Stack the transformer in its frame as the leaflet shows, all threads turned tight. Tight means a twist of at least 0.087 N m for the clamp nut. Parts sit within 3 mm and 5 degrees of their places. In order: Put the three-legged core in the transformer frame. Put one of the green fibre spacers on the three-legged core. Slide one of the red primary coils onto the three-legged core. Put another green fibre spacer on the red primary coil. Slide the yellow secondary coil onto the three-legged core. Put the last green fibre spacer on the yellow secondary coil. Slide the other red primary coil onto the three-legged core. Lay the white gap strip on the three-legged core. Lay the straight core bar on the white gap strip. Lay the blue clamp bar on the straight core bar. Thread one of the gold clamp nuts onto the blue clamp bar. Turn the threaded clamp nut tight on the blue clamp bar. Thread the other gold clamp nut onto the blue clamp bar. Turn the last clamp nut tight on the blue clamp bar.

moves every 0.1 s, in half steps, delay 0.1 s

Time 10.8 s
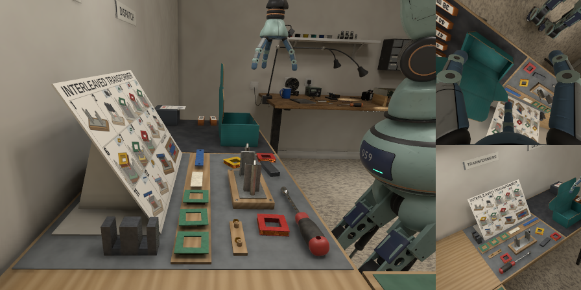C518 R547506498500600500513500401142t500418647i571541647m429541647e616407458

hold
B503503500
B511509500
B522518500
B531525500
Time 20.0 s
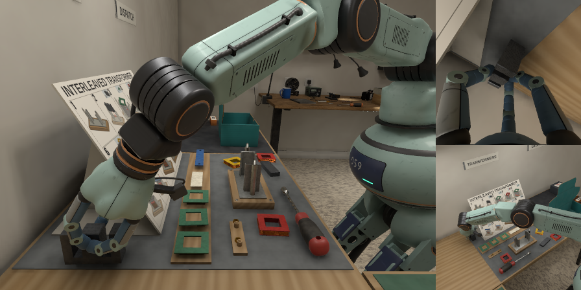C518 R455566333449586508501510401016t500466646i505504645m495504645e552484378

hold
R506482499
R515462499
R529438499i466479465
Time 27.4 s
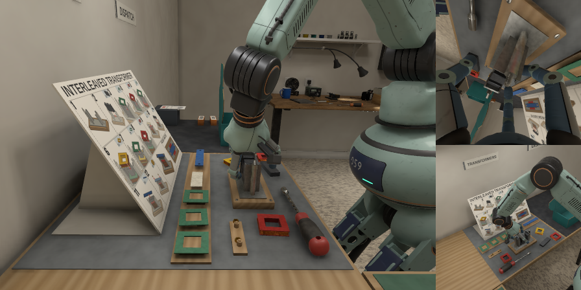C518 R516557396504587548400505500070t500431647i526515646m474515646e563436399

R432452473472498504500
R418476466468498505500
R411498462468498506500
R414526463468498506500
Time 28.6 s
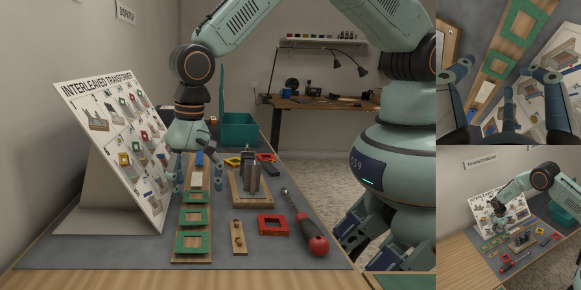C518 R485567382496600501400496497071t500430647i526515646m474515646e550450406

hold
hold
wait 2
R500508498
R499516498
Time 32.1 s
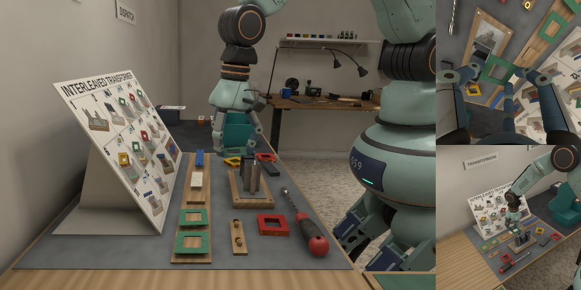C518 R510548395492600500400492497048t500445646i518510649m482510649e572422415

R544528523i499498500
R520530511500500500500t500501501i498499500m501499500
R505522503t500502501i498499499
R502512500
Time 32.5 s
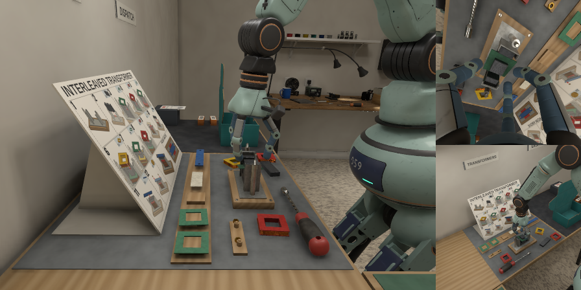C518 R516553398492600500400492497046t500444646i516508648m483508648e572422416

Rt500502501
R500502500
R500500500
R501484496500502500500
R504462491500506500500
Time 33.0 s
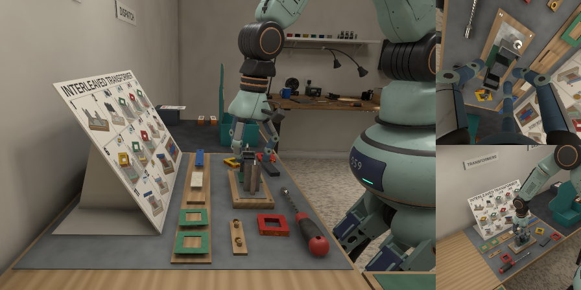C518 R516553398492600500400492498044t500446647i516508648m483508648e572422416

R508460483500518500500
R510470476500530500500
R511482470500534500500
R512486466498536500500
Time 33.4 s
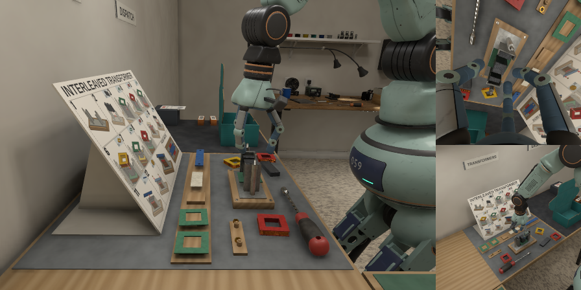C518 R518546394492600502401492513044t500446647i516508648m483508648e577418415

R512492466498538500500
R512496466498538500500
R513502464500536498500
R514504466500536498500
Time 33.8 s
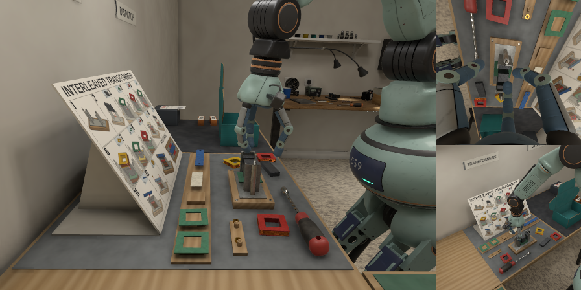C518 R521544386493600503409492540044t500446647i516508648m483508648e578419412

R514506466498536500500
R514508466498536500500
R512512468500536500500
R512516468500536500500
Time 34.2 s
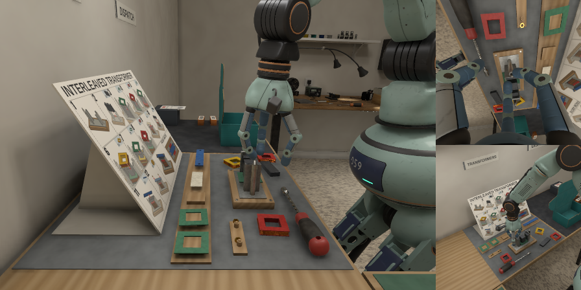C518 R524546380495600504421493561044t500446647i516508648m483508648e578420409

R511520470498536500500
R511522472498536500500
R510524476498536500500
R508526475498536500500
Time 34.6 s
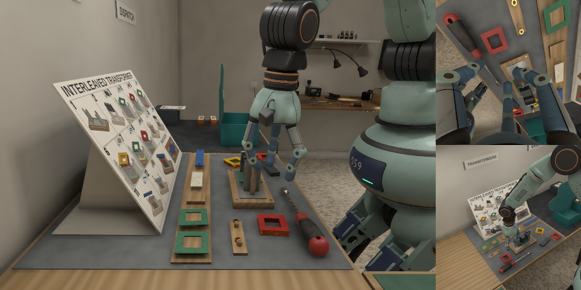C518 R526550373496600505441494580044t500446647i516508648m483508648e576422405

R507530479500538500500
R506532483500536500500
R508534485498536500500
R505534487498536500500
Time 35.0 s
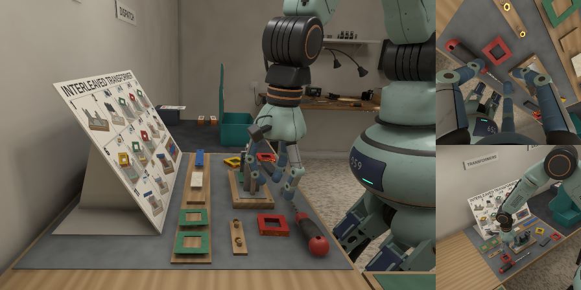C518 R528557368498600506468494595044t500446647i516508648m483508648e572428399

R502536490500538500500
R501536494500536500500
R500534498498530500500
R500534500498524500500
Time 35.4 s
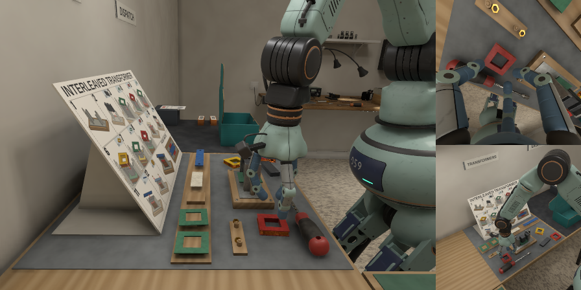C518 R529564366500600506492494600044t500446647i516508648m483508648e569432397

R500522500500514502500
R500510500
hold
hold
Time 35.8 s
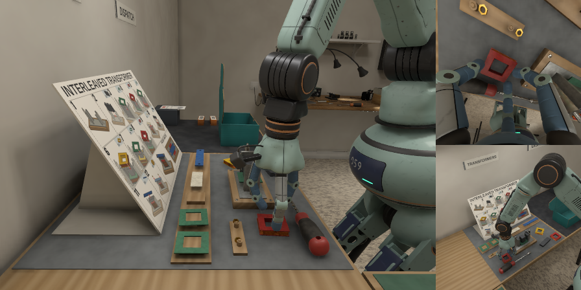C518 R529569366500600505504495600044t500446647i516508648m483508648e567435395

Rt500494500i503503500m497503500
Rt500491499
Rt500491499i503503499m497503499
Rt500493499i504502499m497502499
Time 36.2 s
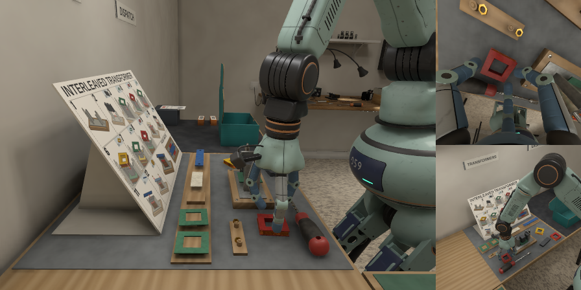C518 R529569366500600505504495600053t500439647i518510648m481510648e567434395

Rt500496500i504502499m497502499
Rt500497500i504502499m497502499
Rt500498501i505503500m497502499
Rt500497500i505503500m496502499
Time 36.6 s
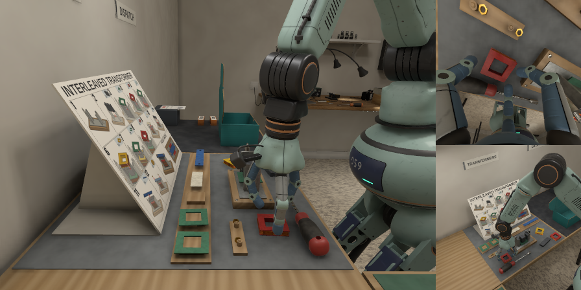C518 R529569366500600505504495600063t500433646i522513646m478513647e567434395

Rm496502500
Rt500498500
hold
hold
R500508502
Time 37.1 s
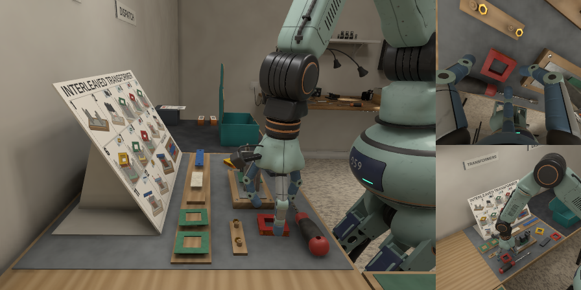C518 R529569366500600505504495600070t500431647i526515646m474515647e567434395

R498516501
R498520501
R498520500
hold
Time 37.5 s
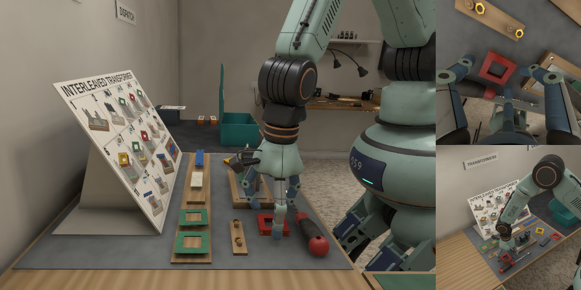C518 R529572367500600505504495600070t500431647i526515646m474515647e565437394

hold
R500500500
hold
Rt500511501i496498501m504498501
hold
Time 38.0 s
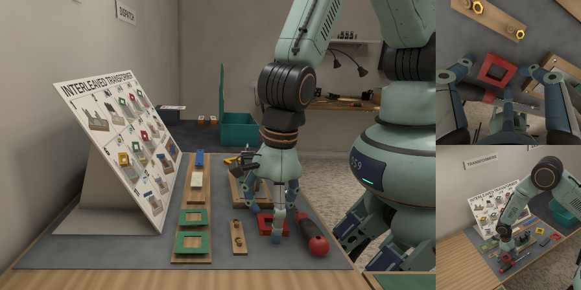C518 R529573367500600505504495600070t500431647i526515646m474515647e565437394

Rt500509500
Rt500507499i496498501m504498501
Ri496498501m504498501
Rm504498501
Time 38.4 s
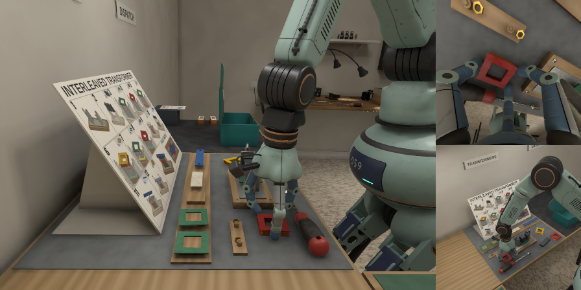C518 R529573367500600505504495600055t500444647i522513648m479512648e565437394

Rt500504500i496497500m505497500
Rt500505500i496496500m506495499
Rt500507500i496496500m505495498
Rt500508500i496495499
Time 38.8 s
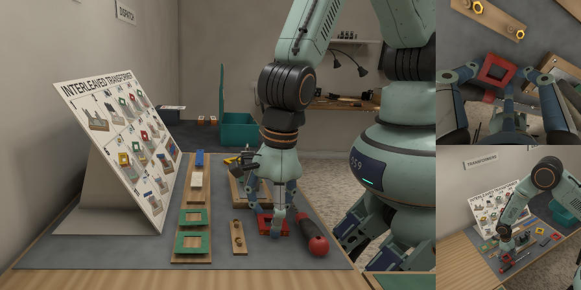C518 R529573367500600505504495600050t500444646i519511649m482511649e565437394

Rt500509500i497496499m503496499
Rt500510500i498496499m502496499
hold
R500496500
R500480500
R500462500500498500500
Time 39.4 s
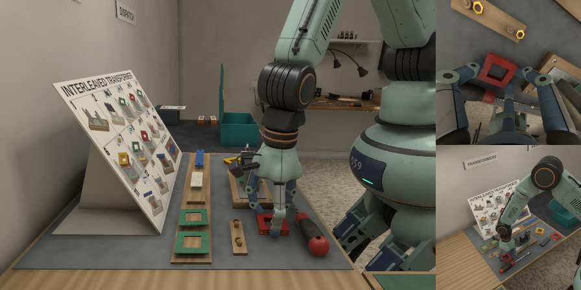C518 R529573367500600505504495600049t500446647i518511650m482512649e566436395

R500448502500490500500
R501446506500480498500
R498450508500470498500
R495458511500464500500
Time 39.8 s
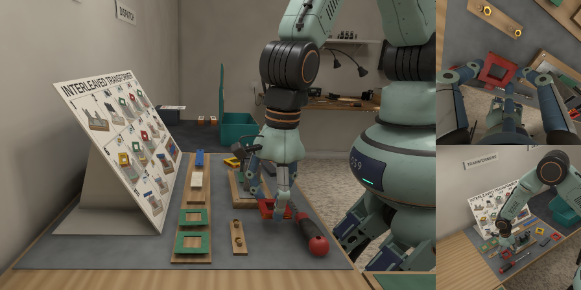C518 R528563367500600505496495600049t500446647i518512650m482512649e569431397

R495462513500464500500
R494462517500462500500
R491466520500462500500
R490468524500462500500
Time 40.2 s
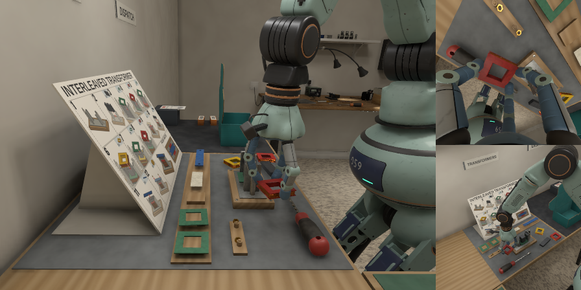C518 R527554370498600505469495595049t500446647i518512650m482512649e574425402

R489472526500464500500
R489474528500464500500
R486476532500462500500
R486480534502462500500
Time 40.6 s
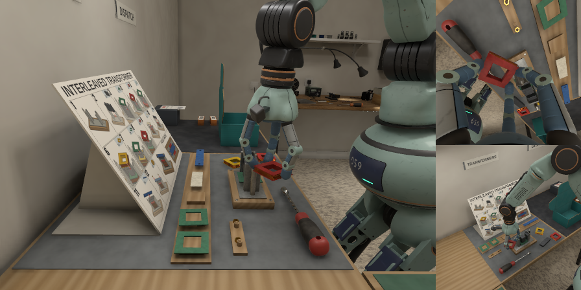C518 R525547376497600504441495580049t500446647i518512650m482512649e577421408

R485484535502462500500
R487486536500464500500
R487488538500462500500
R485492537500462500500
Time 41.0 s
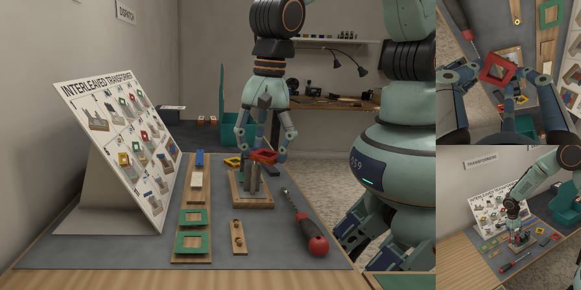C518 R521544384495600503420495560049t500446647i518512650m482512649e578419412

R485496535500464500500
R485498537502462500500
R485504537502462500500
R485510535500462500500
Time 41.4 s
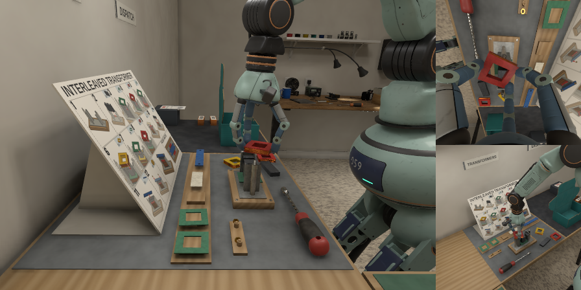C518 R518543391494600502408494538049t500446647i518512650m482512649e578418415

R489520528500462498500
R493528519500462500500
R496532509500468500500
R499530504500474500500
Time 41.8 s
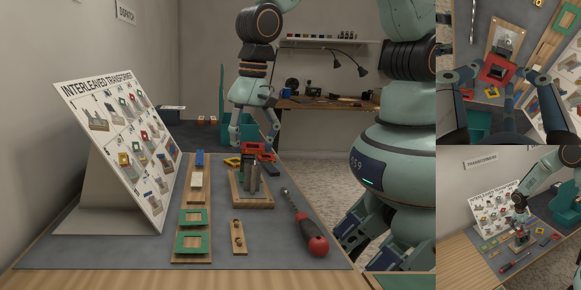C518 R516548398494600500400494508049t500446647i518512650m482512649e574421417

R500524500500486500500
R500514500
R500506500
hold
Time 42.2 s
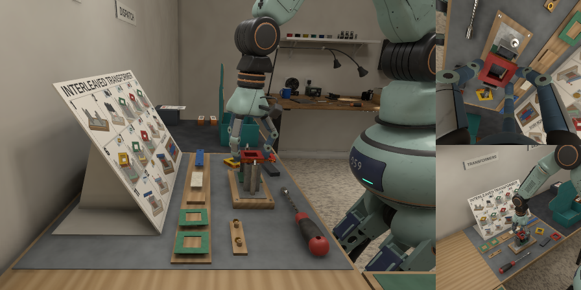C518 R516552398494600499400494499049t500446647i518512650m482512649e571422416

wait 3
R502502500
R502506500500500502500
R500510500
R500510500
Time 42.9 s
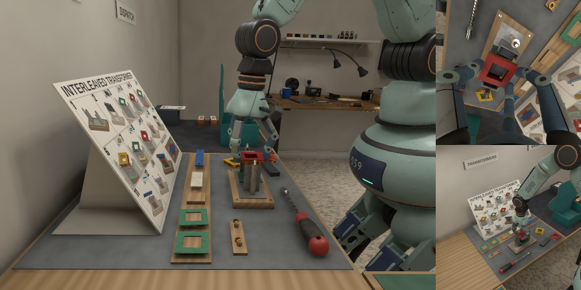C518 R516554398494600499400494499049t500446647i518512650m482512649e571423416

R500514500
R500518500
R500528500
R500534500
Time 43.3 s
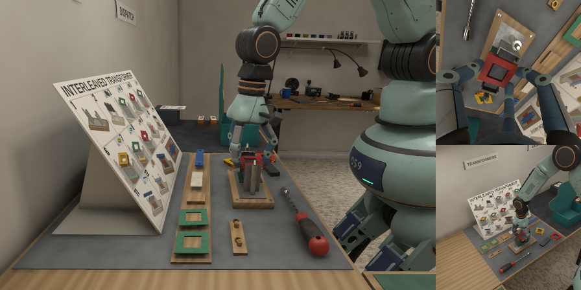C518 R516557398493600499400493499049t500446647i518512650m482512649e568425415

R500534500
R500528500
R500514500
R500504500
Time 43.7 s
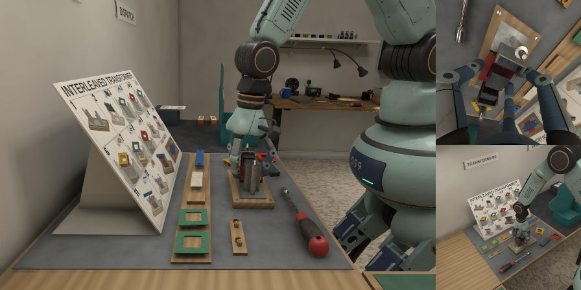C518 R516564398494600499400494499049t500446647i518512650m482512649e565428414

hold
hold
Rt500492500i505503500m495503500
Rt500488499i504502500m496502500
Rt500488498i504502499m496502499
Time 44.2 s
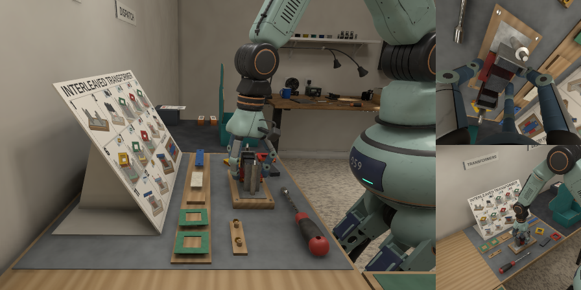C518 R516564398494600499400494499057t500440647i521513649m480514649e565428414

Rt500491499i504502500m495502500
Rt500497500i504502499m496501499
Rt500499501i504501499m496501499
Rt500499501i503501499
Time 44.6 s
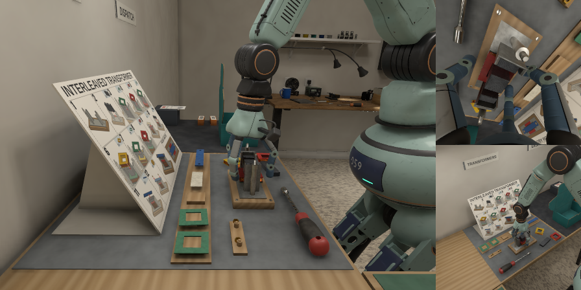C518 R516564398494600499400494499068t500432646i525515648m476515648e565428414

Ri502500499m498500499
Ri500500499m499500499
Rt500499500i500500499
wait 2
R499474498
R493446494
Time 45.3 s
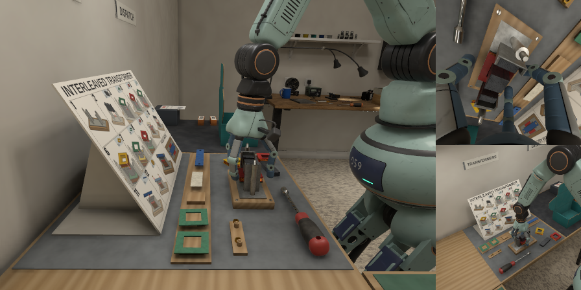C518 R516564398494600499400494499071t500430647i526515647m474515647e566427415

R482430479500498500500
R470430464500496498500
R455442448500496498500
R443458437500496498500
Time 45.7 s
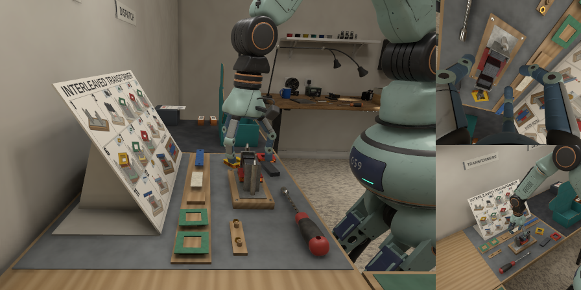C518 R511549392494600499400494497071t500430647i526515647m474515647e571423414

R438476427500496498500
R436494425500496500500
R438516427500496500500
R439532430500496500500
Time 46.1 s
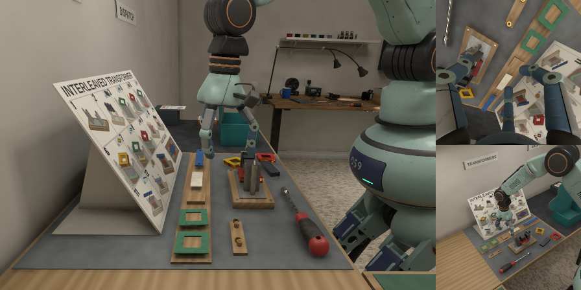C518 R499544378495600500400495495071t500430647i526515647m474515647e566430408

R445550437500496500500
R454566445
R468570463500498502500
R479568478500496502500
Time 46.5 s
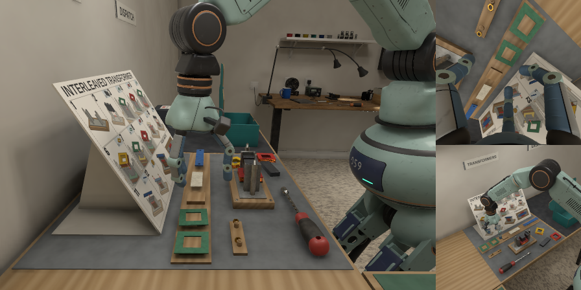C518 R488555365496600500400496492071t500430647i526515647m474515647e555446399

R490552489
R497534495498500500500
R499522498
R500514500
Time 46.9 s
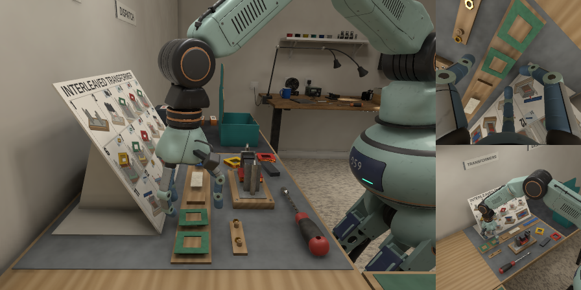C518 R485566361496600500400496491071t500430647i526515647m474515647e551455396

hold
hold
hold
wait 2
R500508500
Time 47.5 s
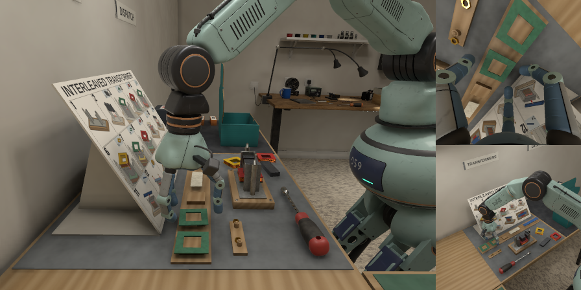C518 R485568361496600500400496491071t500430647i526515647m474515647e551456396

R500516500
R500520500
R500516500
R500510500
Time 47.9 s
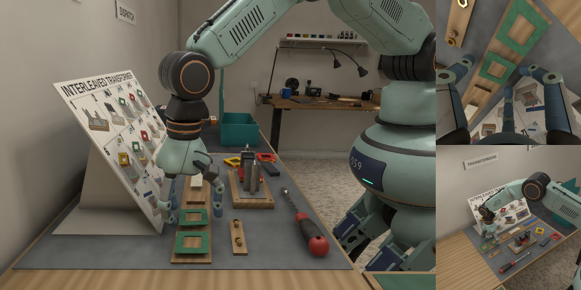C518 R485571361496600500400496491071t500430647i526515647m474515647e550459395

hold
hold
hold
Rt500510501i497498501m503498501
hold
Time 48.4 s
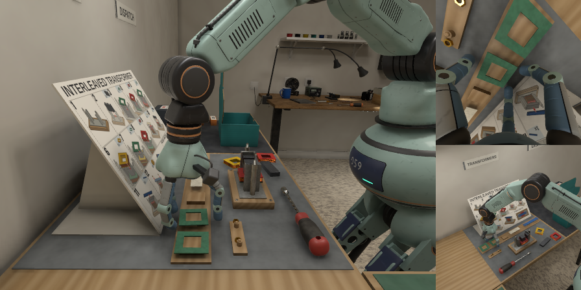C518 R485572361496600500400496491071t500430647i526515647m474515647e550459395

Rt500509501
Rt500506500i497498501m503498501
Rt500505500i497498501m503498501
Rt500504499i496498500m503498500
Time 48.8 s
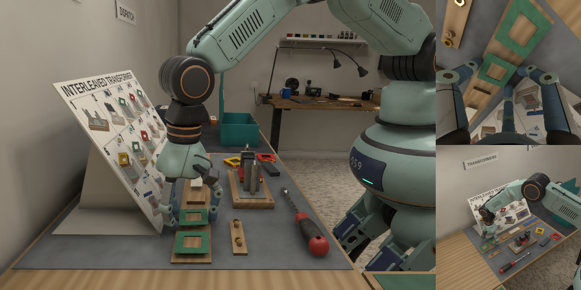C518 R485572361496600500400496491057t500443647i522513649m478513649e550459395

Rt500503499i495497499m505497499
Rt500504499i495497499m505497499
Rt500505499i495497499
Rt500506499m504497499
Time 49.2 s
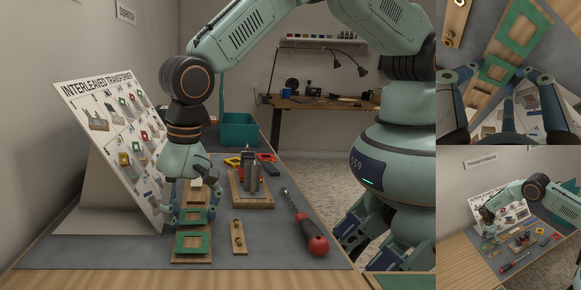C518 R485572361496600500400496491051t500444646i519512649m481512648e550459395

Rt500507499m504496499
Rt500508500
R500498500t500508501
R500484500t500507502m503495499
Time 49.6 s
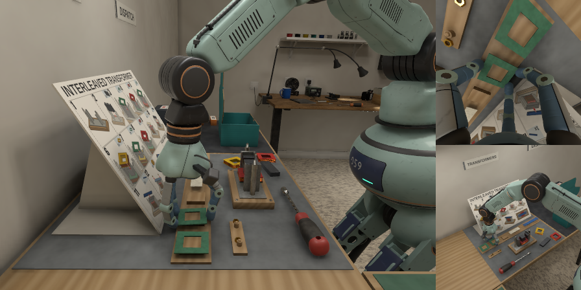C518 R485572361496600500400496491049t500446646i518513649m482512649e550459395

R501466502
R511446513
R522436526
R536432540500502500500
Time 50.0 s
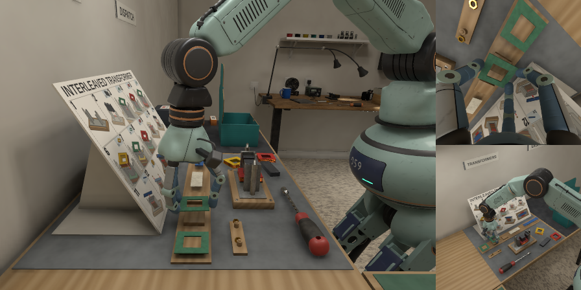C518 R487561364496600499401496491049t500446648i518513649m482512649e553450398

R545436552
R551446560500502500500
R556454565500502500500
R559462570502504500500
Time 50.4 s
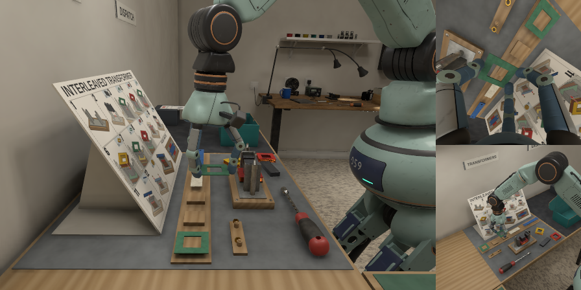C518 R498549376495600499400495492049t500446648i518513649m482512649e563433407

R561472570
R563486571500502498500
R561498570500502498500
R550520557500502500500
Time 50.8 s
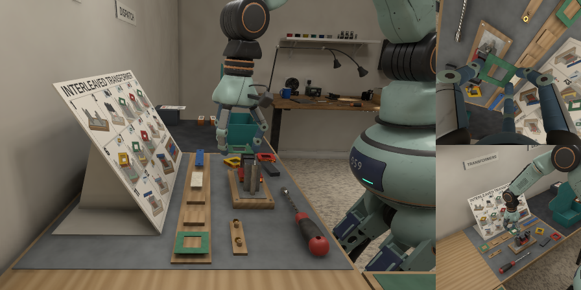C518 R511546392495600499400495494049t500446648i518513649m482512649e573422415

R534538537500502500500
R518538521
R504530507
R500520500
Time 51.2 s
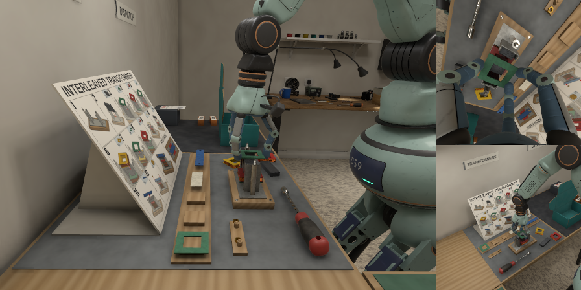C518 R516552398494600499400494495049t500446648i518513649m482512649e572422417

R500512500
hold
R500502500
hold
